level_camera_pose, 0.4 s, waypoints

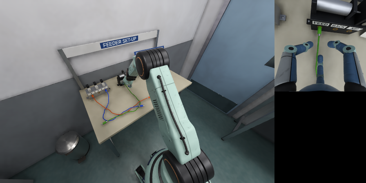R -103 594 698, -24 82 51, 96 13 25, 46, tips 0 -31 147, 27 16 146, -27 16 146. Base. Camera 682, 0 71 70, 100 0 0
R474649425476582551596513525046t500500500i500500500m500500500 B500500500

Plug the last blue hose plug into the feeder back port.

R483645408482577562594532487046
